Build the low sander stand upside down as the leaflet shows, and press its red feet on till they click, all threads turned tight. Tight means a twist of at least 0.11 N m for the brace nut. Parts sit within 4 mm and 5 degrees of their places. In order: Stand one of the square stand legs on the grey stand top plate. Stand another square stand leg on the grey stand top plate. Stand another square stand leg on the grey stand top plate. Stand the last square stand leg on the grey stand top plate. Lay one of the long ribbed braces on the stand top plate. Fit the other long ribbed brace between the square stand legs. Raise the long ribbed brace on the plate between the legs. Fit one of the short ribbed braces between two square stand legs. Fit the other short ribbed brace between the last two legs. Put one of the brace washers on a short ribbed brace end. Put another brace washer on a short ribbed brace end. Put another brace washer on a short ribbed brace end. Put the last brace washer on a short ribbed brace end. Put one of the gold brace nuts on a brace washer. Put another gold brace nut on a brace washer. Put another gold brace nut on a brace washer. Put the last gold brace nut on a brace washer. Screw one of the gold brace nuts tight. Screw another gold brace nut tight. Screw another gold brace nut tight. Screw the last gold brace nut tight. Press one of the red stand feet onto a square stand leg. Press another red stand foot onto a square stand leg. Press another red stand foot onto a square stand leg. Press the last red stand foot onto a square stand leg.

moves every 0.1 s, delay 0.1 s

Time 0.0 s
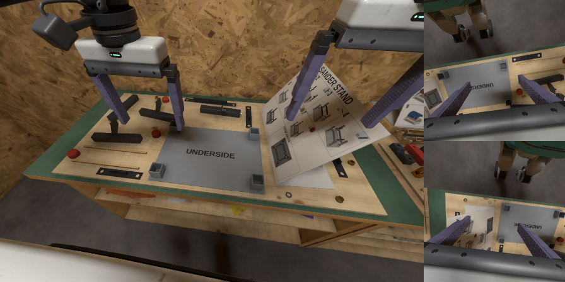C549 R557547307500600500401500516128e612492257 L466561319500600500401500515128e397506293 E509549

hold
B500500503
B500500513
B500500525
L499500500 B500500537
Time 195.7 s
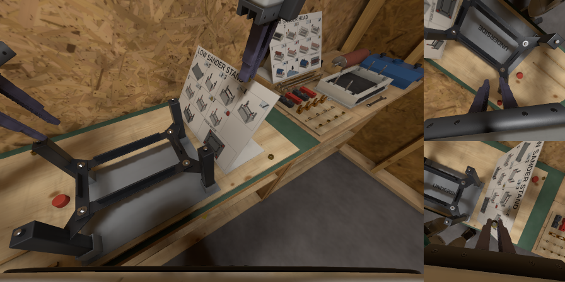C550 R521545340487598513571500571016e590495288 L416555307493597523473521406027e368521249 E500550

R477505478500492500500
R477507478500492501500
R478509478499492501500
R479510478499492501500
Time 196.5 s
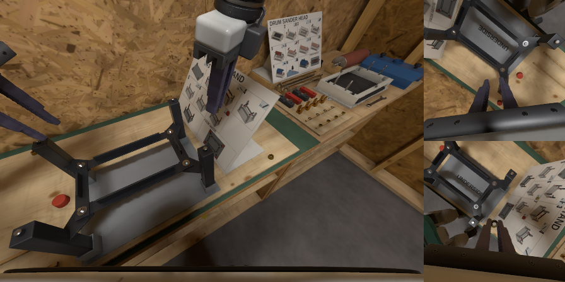C550 R502554320484598509550500586016e584495290 L416555307493597523473521406027e367521249 E500550

R481520482500493501500e492502504
R483521483500493501500
R485523484500493501500
R486526486500493501500
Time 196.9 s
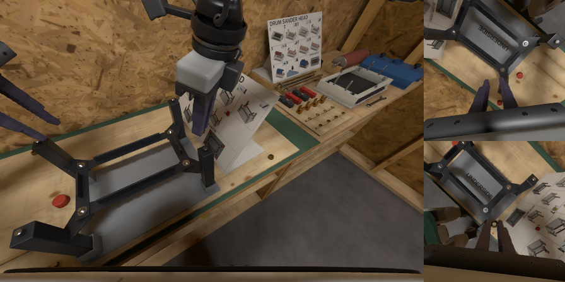C550 R495561313482598508542500591016e580497292 L416555307493597523473521406027e367521249 E500550

R488527488500493501500
R490529491500494500500
R493529493501495500500
R496524495501496501500
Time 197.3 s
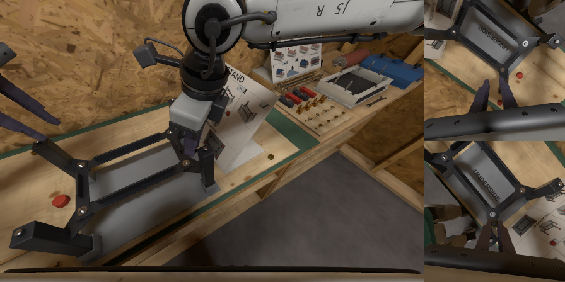C550 R489574308481598506532500595016e576502296 L416555307493597523473521406027e367521249 E500550

R498518498500497501500
R499510500
hold
hold
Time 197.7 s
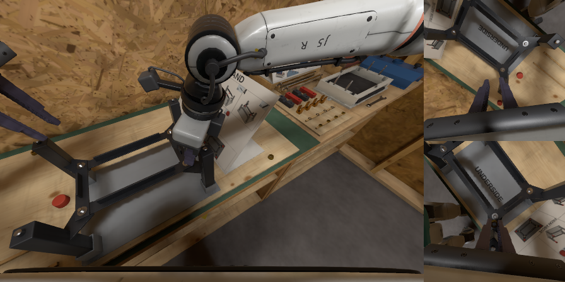C550 R488582306480598506528500596016e576506298 L416555307493597523473521406027e367521249 E500550

hold
R496502501
R492504503
R490506504
R491506503
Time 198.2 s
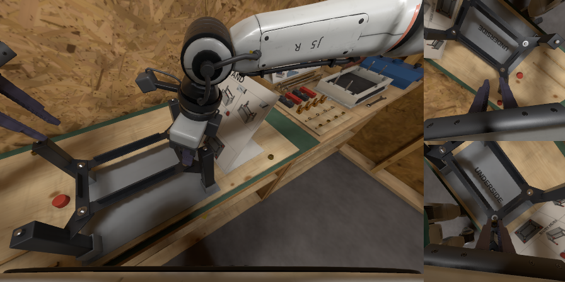C550 R486583307480598506528500596016e574506298 L416555307493597523473521406027e367521249 E500550

R495504501
R498502500
R500503500
R500504500
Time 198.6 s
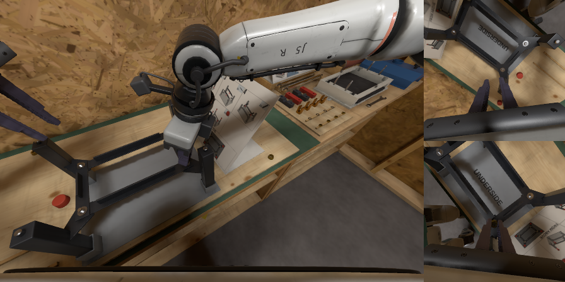C550 R483585308480598506528500596016e571507299 L416555307493597523473521406027e367521249 E500550

R500504500
R500504500
hold
hold
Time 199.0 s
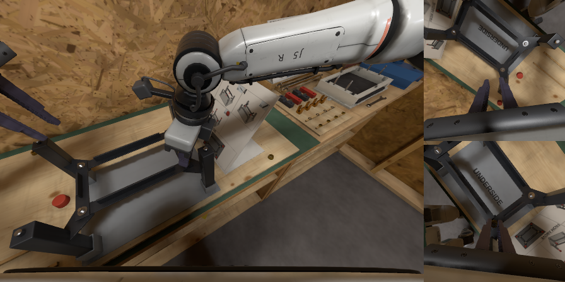C550 R483586308480598506528500596016e571508299 L416555307493597523473521406027e367521249 E500550

R500500500
R501500500500500500511
hold
R500499500
hold
R500498500 L499498500500498500507
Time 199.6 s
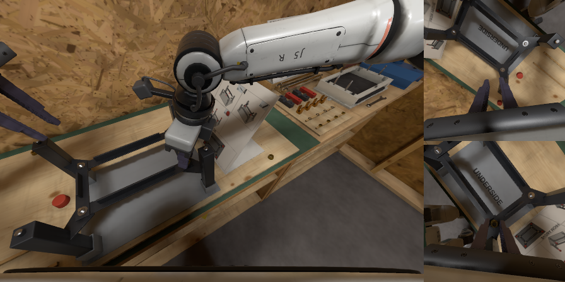C550 R483586308480598506528500596027e571508299 L416555307493597523473521406027e367521249 E500550

R500491500 L493491502500488498500
R501481500 L487485505501476495500
R505467500500503499500 L478490508502465493500
R511455500500507498500e507474488 L469501511502458493500
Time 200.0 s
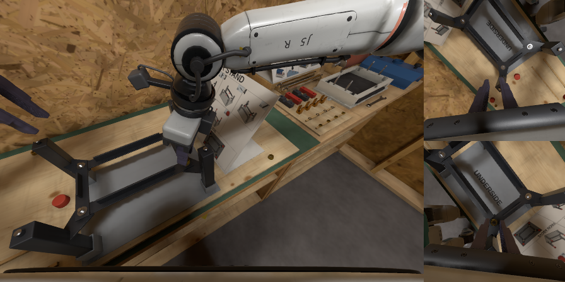C550 R484580308480598506528500596027e572506298 L412551308492597522500522402027e368520249 E500550

R522454500500509497500 L463512513502455493500
R534460499501511497500 L461519514502455493500
R544470499501513497500 L460525515503455493500
R550479499501513496500 L459528515504456494500
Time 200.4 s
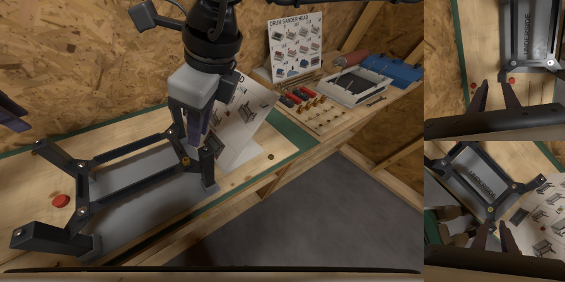C550 R496561308485598510543497590027e579496292 L396557314490598518564520426034e366523246 E500550

R553487499501513496500 L458531515504457495500
R555493499501513496500e539496478 L458533515504458496500
R556497499501512496500e539500476 L459533515504460496500
R556500499501512497500e539506475 L459533515504462496500
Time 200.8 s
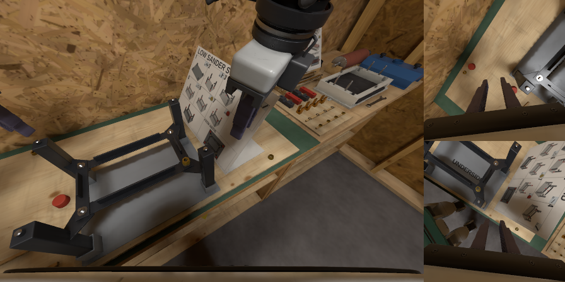C550 R520556307492599515560493580027e596492283 L377571321487598515597516483034e365528242 E500550

R556502500502512497500e539510474 L459534516504463497500
R556503500502511497500e537513473 L460534516504465498500
R555503499502511497500e535515471 L460534516505466498500
R555503499502510497500e533518470 L460534516505467498500
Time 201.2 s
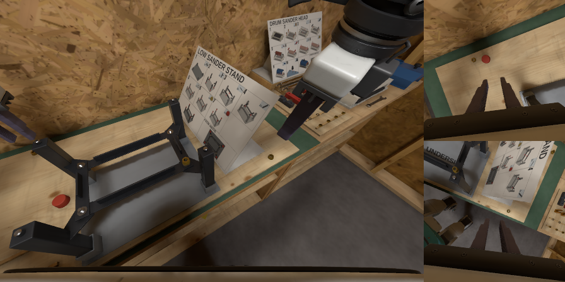C550 R544556307498598519572489568027e614497271 L359586327485598511592510538034e365529244 E500550

R555502499502510497500e530521469 L460534516505468498500
R556501500502509498500e527524468 L459533516505470499500e507502522
R556499500502509498500e524524467 L459532516504472499500
R554497499501508498500 L462528516504475500500
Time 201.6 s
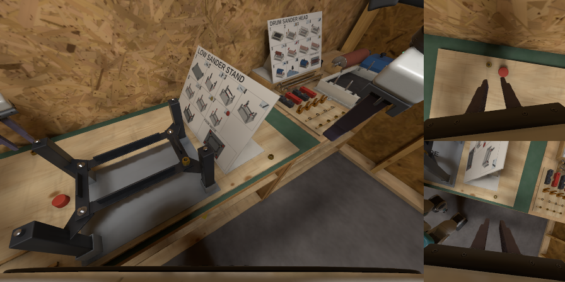C550 R566557306503598522580485558027e628507256 L343600333483598509567505574034e368531252 E500550

R544496499501506498500 L470522513504482500500
R532495500501504498500 L480514510503489500500
R518496501 L490507505502495501500
R506499501500501499500 L497502503501499501500
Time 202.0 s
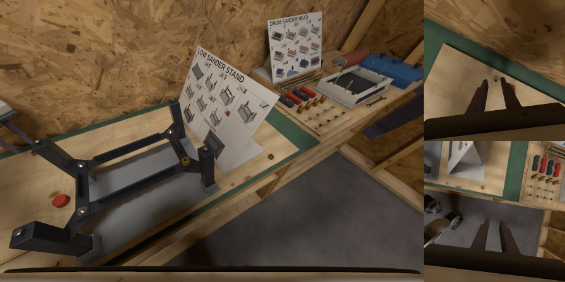C550 R585555306506597523585483550027e635516245 L329609338482598508543500590034e373534265 E500550

hold
hold
hold
hold
L501508500500499500500
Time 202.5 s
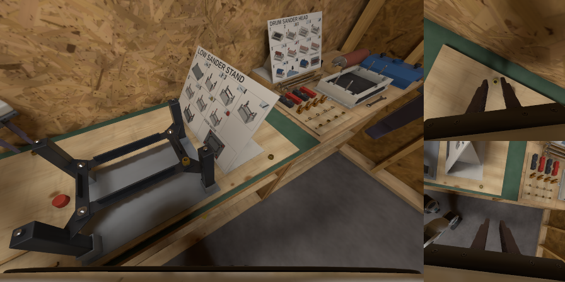C550 R587555306507597523585482549027e635516244 L328610338481598509542500591034e374534265 E500550

L502516500
L502518500500499500500
L501516500
L500512501
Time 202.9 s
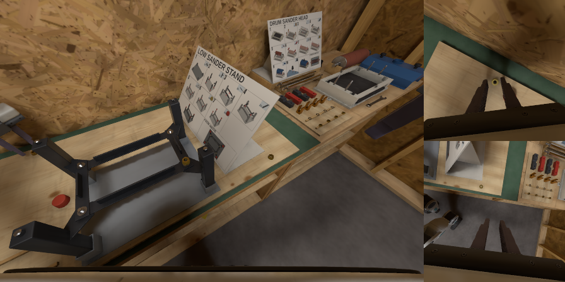C550 R587555306507597523585482549027e635516244 L329615338481598508541500591034e374536266 E500550

L500508501
L500504500
hold
hold
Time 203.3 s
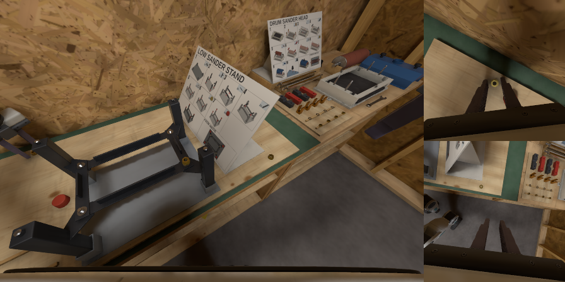C550 R587555306507597523585482549027e635516244 L329619338481598508540500591034e375538267 E500550

L500500500500500500477
hold
hold
hold
hold
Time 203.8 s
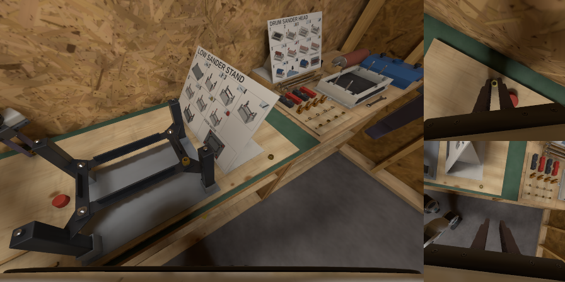C550 R587555306507597523585482549027e635516244 L329619338481598508540500591016e375538267 E500550

hold
L500499500500500500493
L500493500
L500486500
L500479500
L500475500
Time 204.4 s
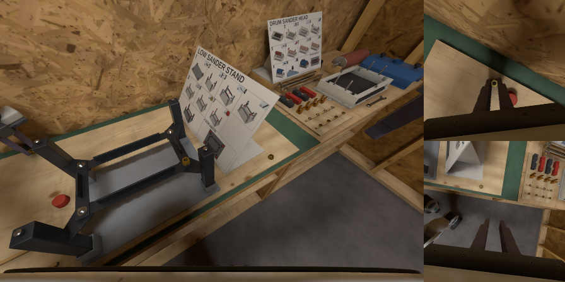C550 R587555306507597523585482549027e635516244 L329616338481598508540500591016e374537266 E500550

L500483500
hold
hold
hold
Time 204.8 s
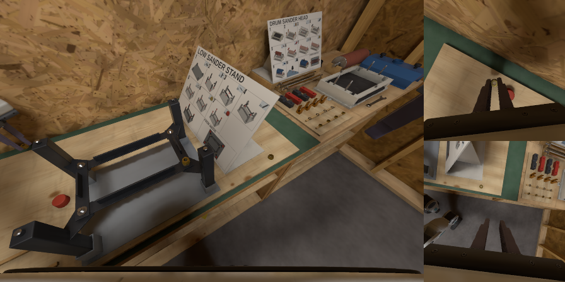C550 R587555306507597523585482549027e635516245 L329609338481598509540500591016e374534265 E500550

L511495496500499500500
L523489491500497500500
L533481487500495499500
L541474485499493499500
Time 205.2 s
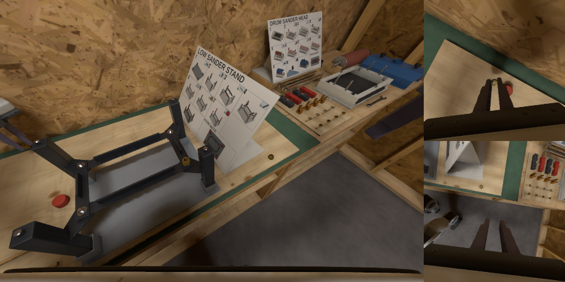C550 R587555306507597523585482549027e635516244 L334607337480598508538500592016e371533260 E500550

L544469484499492499500
L543466484499492499500
L542465484499492499500
L542464485499492498500
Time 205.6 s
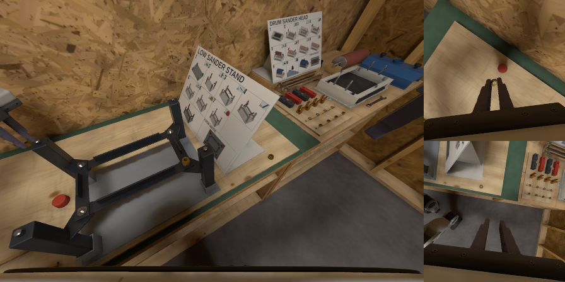C550 R587555306507597523585482549027e635516245 L352594330480598506528500596016e367530250 E500550

L542464485499491498500
L541464485499490499500e502488503
L542464485499490499500
L543465485499490499500
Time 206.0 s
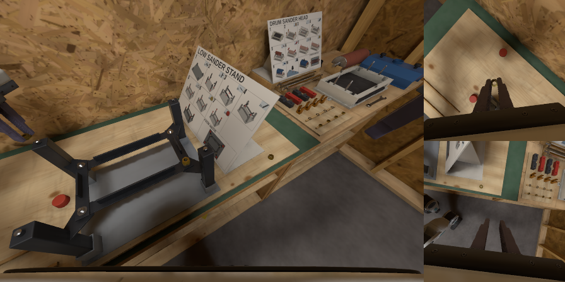C550 R587555306507597523585482549027e635516245 L371578323480598504514499599016e367527249 E500550

L544467484498490499500
L545469484498489499500
L547473484499488500500e509478514
L548481483499487500500e510472511
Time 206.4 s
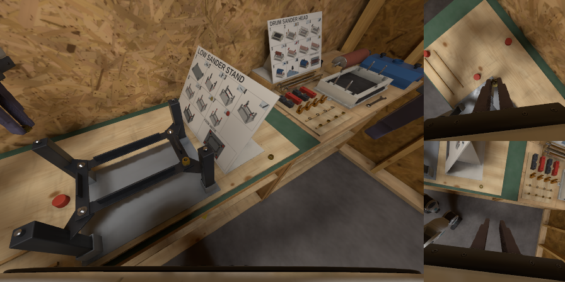C550 R587555306507597523585482549027e635516245 L390563316480598500498499600016e369522254 E500550

L547498483499486500500e510474509
L544518484499486499500e510480509
L532536488499488499500e505494507
L519548493499491499500e501507507
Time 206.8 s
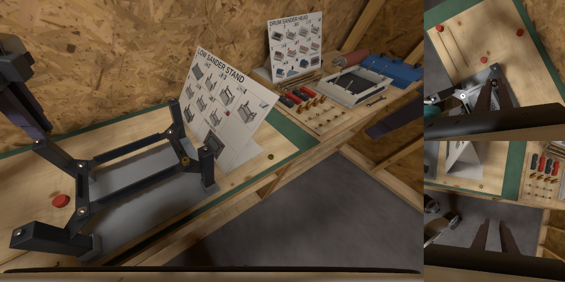C550 R587555306507597523585482549027e635516245 L407561310479598497481499598016e373511258 E500550

L509545497499495499500
L504534499500497499500
L502518500
hold
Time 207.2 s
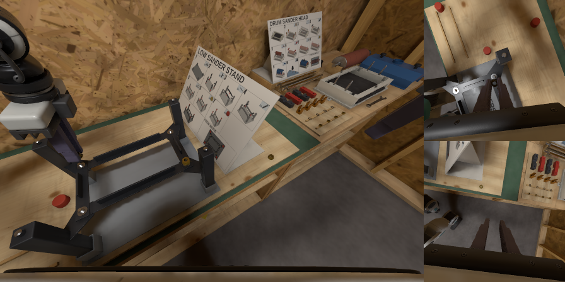C550 R587555306507597523585482549027e635516244 L415581307480598493469500595016e373515260 E500550

hold
hold
hold
L496503499
L493505497
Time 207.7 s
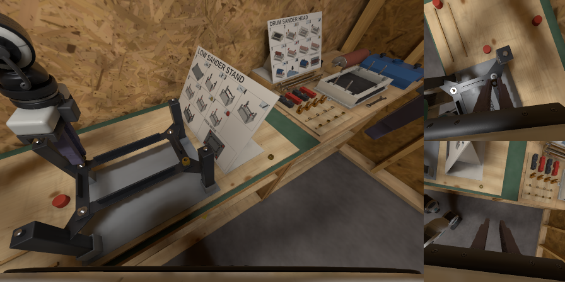C550 R587555306507597523585482549027e635516244 L415582307480598493469500595016e373515260 E500550

L492506497
L492506497
L495505498
hold
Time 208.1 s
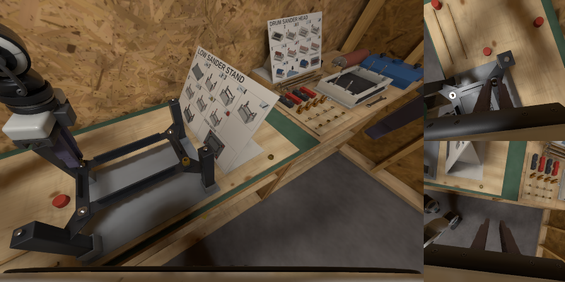C550 R587555306507597523585482549027e635516244 L412584305480598493468500595016e371517257 E500550

L500503500
L500504500
L500504500
L500504500
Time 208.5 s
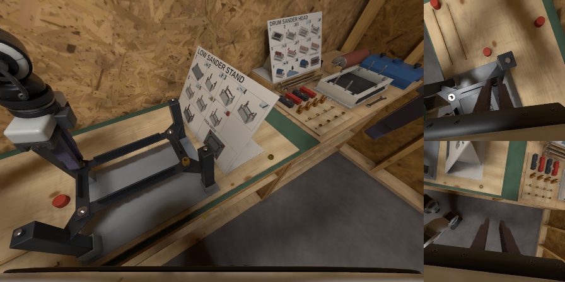C550 R587555306507597523585482549027e635516244 L411586305480598493469500595016e371518257 E500550

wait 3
L499501500500500500500
L499500500500500500511
hold
L500500500
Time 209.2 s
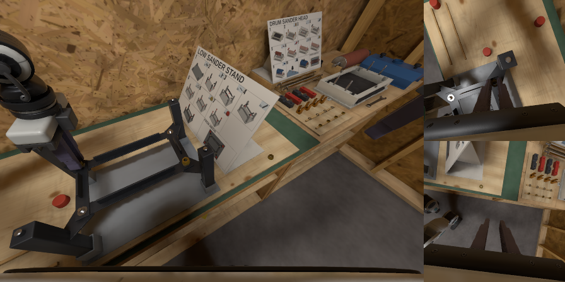C550 R587555306507597523585482549027e635516244 L411586305480598493469500595016e371518257 E500550

hold
hold
hold
R499502501500500500507 L500498500
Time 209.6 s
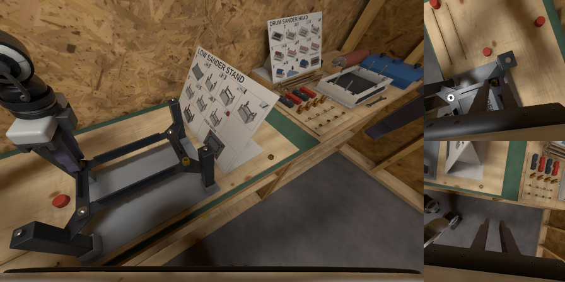C550 R587555306507597523585482549027e635516244 L411586305480598493469500595027e371518257 E500550

R493513507501499502500 L500491500
R485526514502498504500 L500483500500503500500
R479537520504497506500 L503476501500519498500
R475544524506496509500 L505471501500535496500
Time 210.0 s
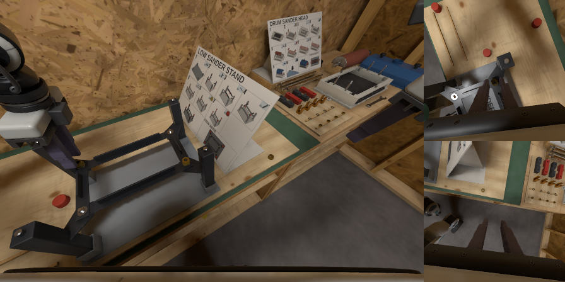C550 R582563310503597525585484550034e635517246 L411581305480598495474500597027e371517257 E500550

R474547525507495511500 L505473501501542496500e497495487
R473546525507494511500 L505476501501543498500
R472546525507494511500e500508505 L505478501502543499500
R473546526508494512500 L504479502502543500500
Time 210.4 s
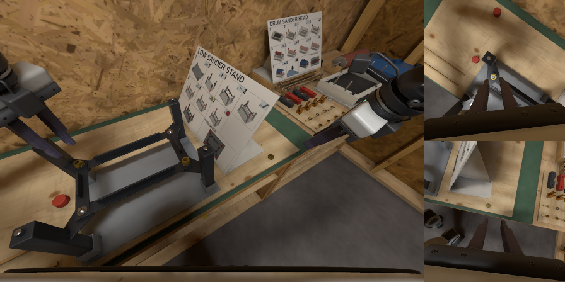C550 R570584321486593533583492556034e635523248 L414569306485599507537499593027e369516252 E500550

R473545526508495511500 L504477501503544502500
R475544524506496509500 L505476501503542503500
R478536520505496507500 L505478501503535504500
R484527515504498505500 L504481501503526503500
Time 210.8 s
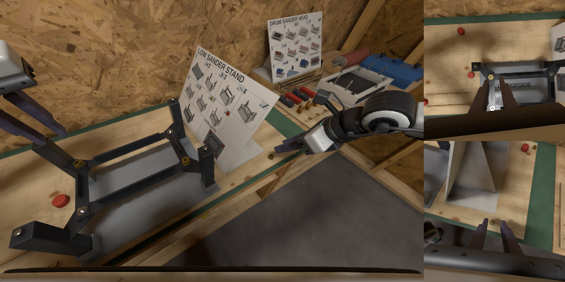C550 R559603332471587540579499561034e633526255 L416559306491598520585497552027e368517247 E500550

R492514508 L502489500502514502500
R498504503
L500500500
hold
R500501500
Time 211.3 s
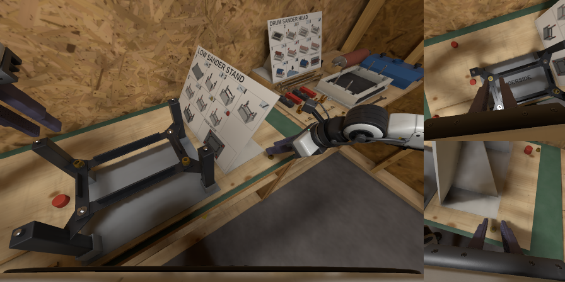C550 R556609335467585542579500562034e632529259 L417555306492597524593499536027e368517246 E500550

R501508499
R502515499
R502517500
R501516500
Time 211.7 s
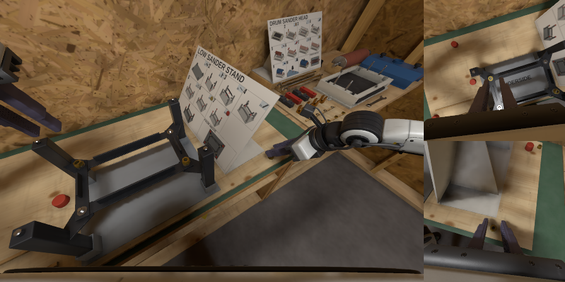C550 R556613334467585542579500562034e632530260 L417555306492597524593499536027e368517246 E500550

R500512500
R500508500500499501500
R500505500
R501502500500500500500e499497501
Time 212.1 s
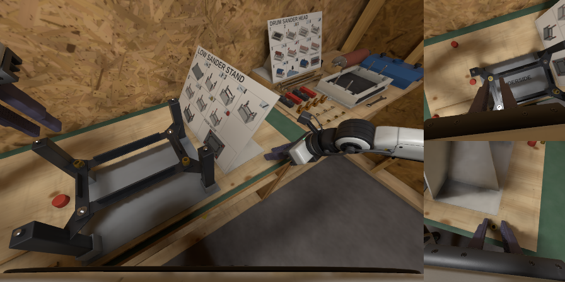C550 R557618335467585542578500562034e631532261 L417555306492597524593499536027e368517246 E500550

hold
R499499500500500500477
hold
hold
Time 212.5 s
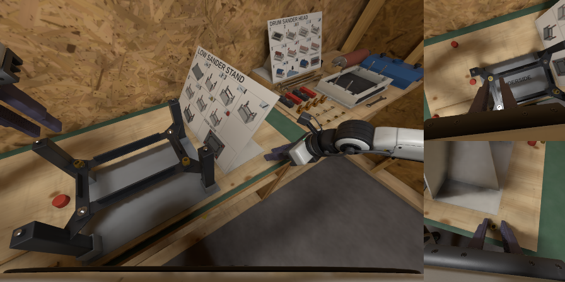C550 R557618334467585542578500562034e631531261 L417555306492597524593499536027e368517246 E500550

hold
hold
hold
R500499500
R500493500500500500493
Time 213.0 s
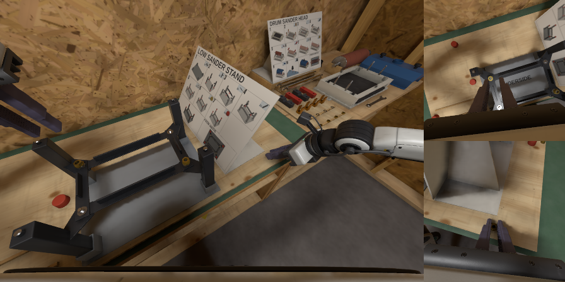C550 R557618334467585542578500562016e631531261 L417555306492597524593499536027e368517246 E500550

R501486500
R500479500
R500476500
R500484500
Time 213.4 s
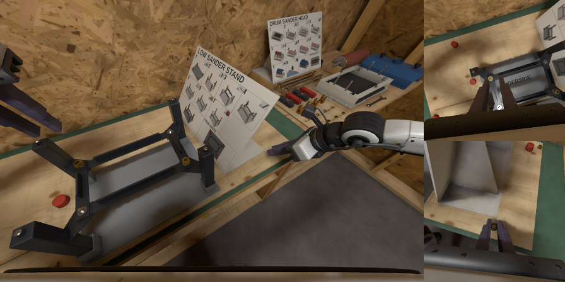C550 R557611335467585542578500562016e632530259 L417555306492597524593499536027e368517246 E500550

R500494500
hold
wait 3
R500501500
hold
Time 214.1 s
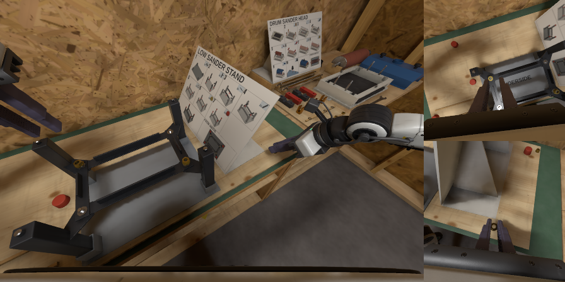C550 R557608335466585542578500562016e632529258 L417555306492597524593499536027e368517246 E500550

R500501500
hold
hold
hold
R499485492500498499500
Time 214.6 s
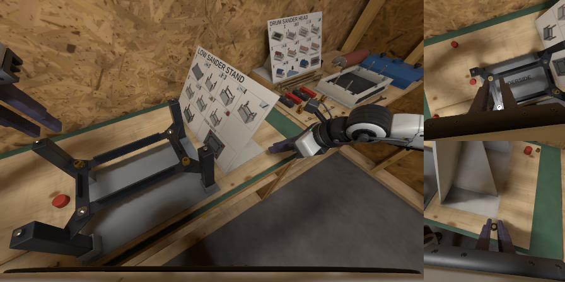C550 R557608335466585542578500562016e632529258 L417555306492597524593499536027e368517246 E500550

R497469485500495499500
R490457482499493499500
R480452481499491499500e500484497
R472452480499490499500e496481505
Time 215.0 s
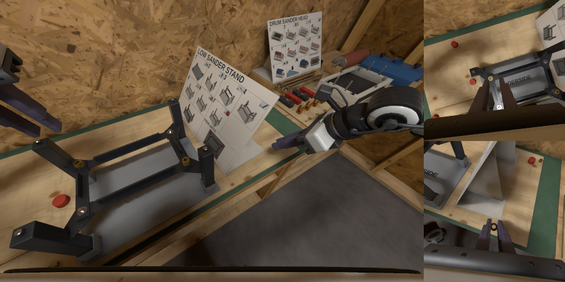C550 R553594328464585539573500568016e634527254 L417555306492597524593499536027e367517246 E500550

R466454481499490500500e492480512
R463456483499489500500
R460458484499489500500
R457461485499489500500
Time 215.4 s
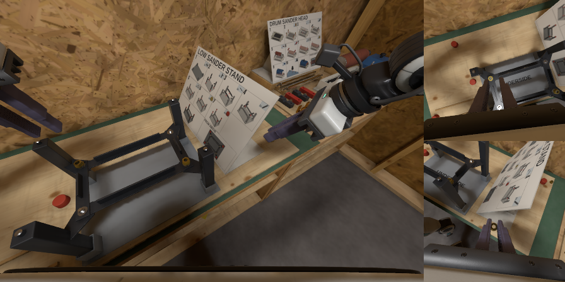C550 R538573320460586532561499579016e630518258 L417555306492597524593499536027e367517246 E500550

R455463485500489500500
R453465485500488501500e473473523
R451469486500487501500e470473523
R447477485500486501500
